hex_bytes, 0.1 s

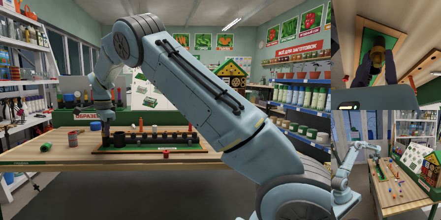R -239 204 663, -1 100 0, -57 -1 82, 29. Base. Camera 288, 0 18 98, 100 0 0

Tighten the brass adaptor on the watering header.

7D87FB8018017FBAC6BF6800800800
